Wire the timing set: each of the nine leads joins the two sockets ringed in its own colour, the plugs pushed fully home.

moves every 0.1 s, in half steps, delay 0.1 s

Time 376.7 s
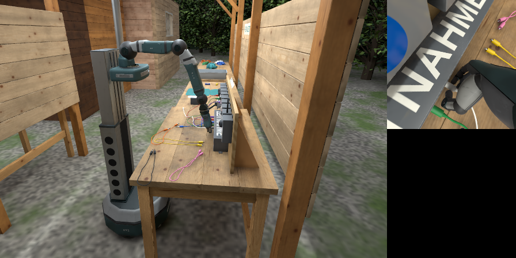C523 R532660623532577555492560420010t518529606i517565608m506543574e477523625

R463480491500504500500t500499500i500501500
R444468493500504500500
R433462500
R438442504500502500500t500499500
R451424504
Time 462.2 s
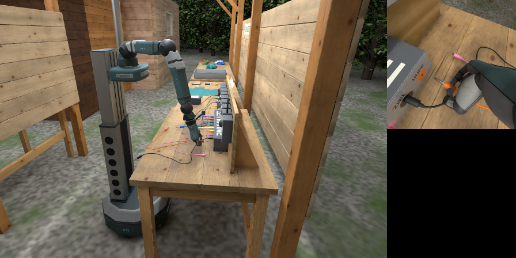C523 R512659567544580540488549414002t518534606i518558608m506545563e463522591

R524506500496492499500
R530508500494490498500
R527508500496492496500
R521506500
R517500499500498500500
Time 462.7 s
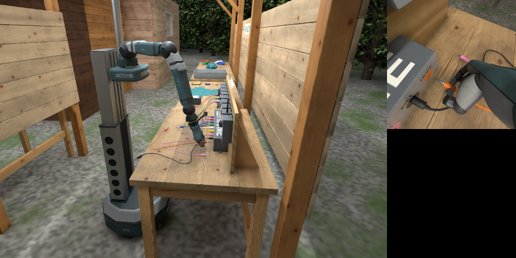C523 R518661567543581540495547412002t518534606i518558608m506545563e464526592

R511496499
R506492500
R503490500
R501490499
R503496497
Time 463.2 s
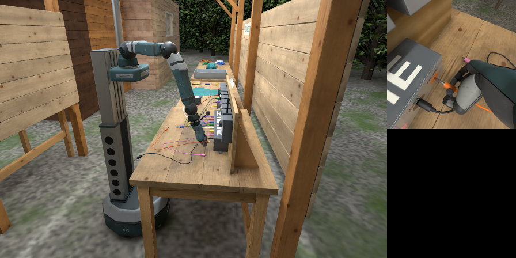C523 R520659567542581541495547412002t518534606i518558608m506545563e464525593

R503504497
R506506500
R508502499
R507500501
hold
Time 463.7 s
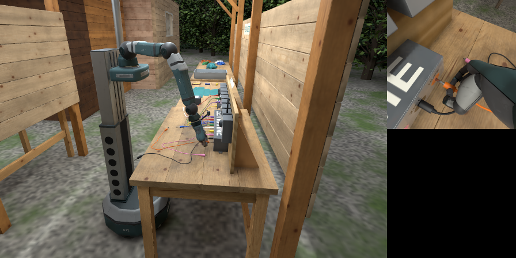C523 R521660566542581541495547412002t518534606i518558608m506545563e464526593

hold
hold
R500500500501502501500t501508496i502491495m500500501
R500500500504506501500t501511494i503488492
R503498500504506501500
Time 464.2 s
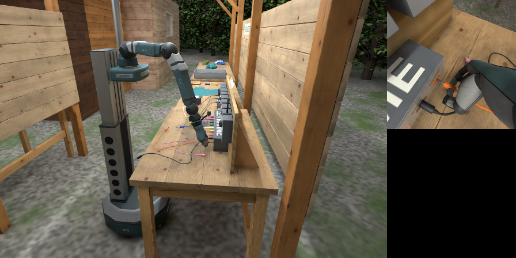C523 R521660566543581541493548413002t518534606i520557608m506545563e464526593

R507498498t501512495i501488493m500500499
R513496498t501515493i501484490
R515496498500500500500t501518491i500481487
R517494499t502519489i501479485
R517496499t504522487i504478483
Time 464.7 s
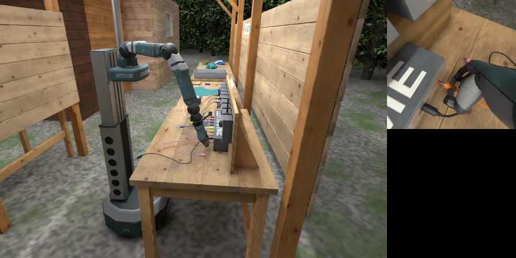C523 R524660566543580542491550414001t516535606i519557608m507545563e465527593

R517498499t505523485i505476481
R517498499
R518496497
R521496497
R523496499500498500500
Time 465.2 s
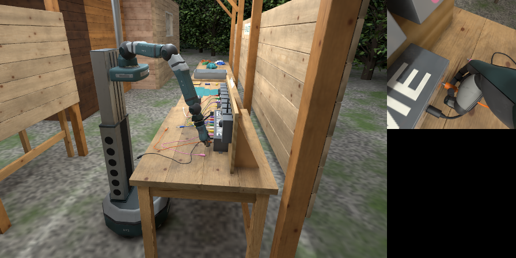C523 R526660566543580542491550414000t516536606i518557608m507545563e465529594

R524496500
R521496497
R518496495
R517496496
R518496497
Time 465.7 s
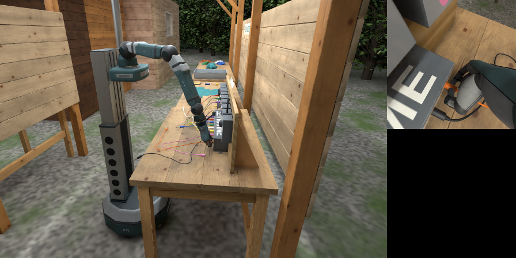C523 R528660566542580542491550414000t516536605i518557608m507545563e465530594

R520494496
hold
R518494497
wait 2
R513496498
R507498498499500499500
R503498500
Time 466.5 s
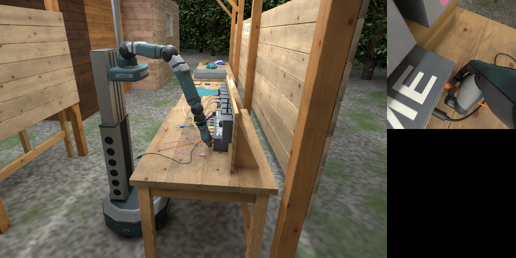C523 R528660566543580542491550414000t516536605i518557608m507545563e465530594

R500500500t504518489i504481487
R500500500t501507497i501493497
Rt499499500i500501500
Rt499497501i499503500
Rt500495501i500504500
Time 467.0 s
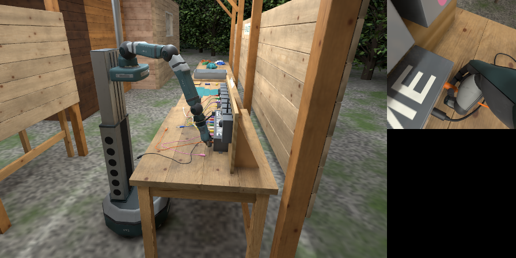C523 R528660566543580542491550414002t516534606i518559609m507545563e465530594

Rt501494500i500506499m500499505
Rm500498507
Rt501500500i499502499m500499509
Rt501501500m500500506
Ri500499500m500501504
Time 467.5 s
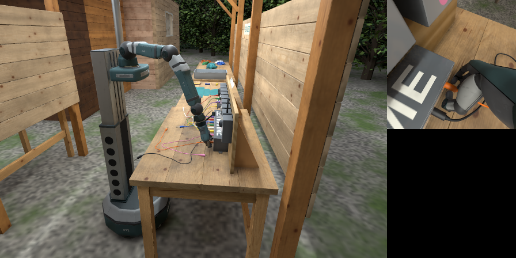C523 R528660566543580542491550414010t517529606i517565608m507543572e465530594

hold
hold
R487500502m500500501
R475500504
R470502503499500499500
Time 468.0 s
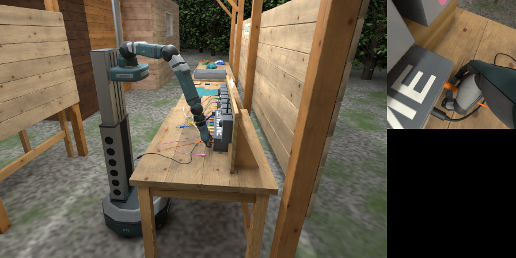C523 R526660566543580542491550414009t517530606i518564608m507544574e465528594

R473502503
R485500502
hold
hold
Rt500505500i500495500
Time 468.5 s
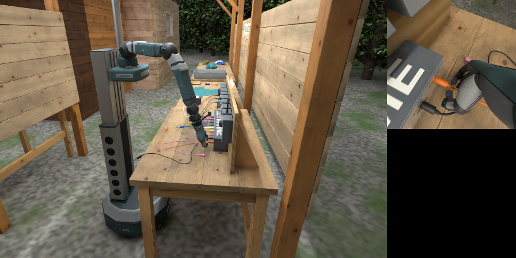C523 R522660567543580541491549413009t517530606i518564608m507543574e464527593

R500500500500498500500
Ri500495500
Ri500495500
Rt500501500i500495500
Rt501502500i501495500
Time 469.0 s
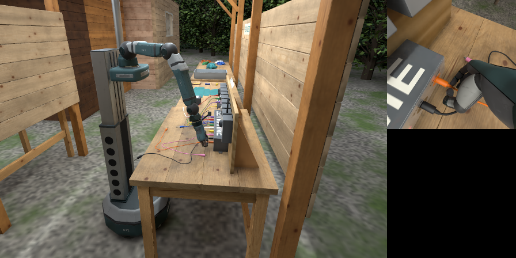C523 R522660567543580541492549413000t517535606i518556608m507543574e464527593

Rt500503500i500499500
Rt500503500
Rt500503500
Rt500504500
Rt500503498i501495497
Rt502511493i503487492m500500497
Rt503518487i505480486
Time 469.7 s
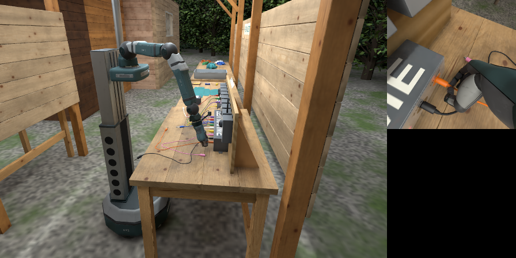C523 R522660567543580541492549413000t517539606i519556608m507543574e464527593

Rt503520486i505479485m500500497
R501498499500500500500t503520486m500500497
R504498498t504522484i505479483m500500497
R511496497m500500497
R518494495i505479484m500500497
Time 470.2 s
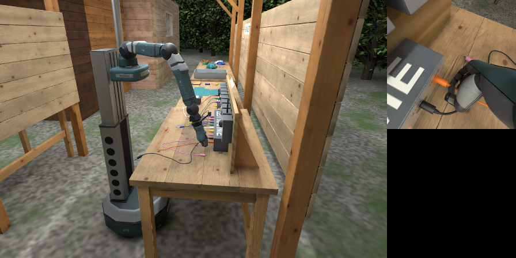C523 R521661567542580542492549413000t517543604i519552606m507544568e464527593

R528492493m500500497
R532492491t505520486m500500497
R531492490i505479484m500500497
R529490494
R527490494499498499500t510519487i505479484m500501498
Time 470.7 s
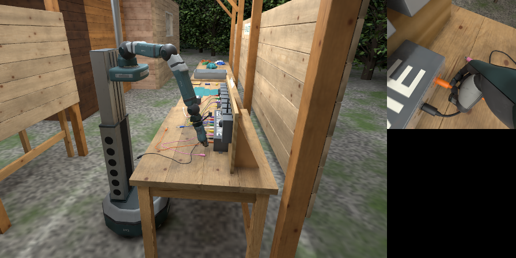C523 R523661566543580542491550414000t511545603i519552606m507544564e465529594

hold
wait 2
R518492495t510515490i504481487
R511494497499498499500t510512492i504483489
R504498498t509510494i503485491
R499500499i503486492
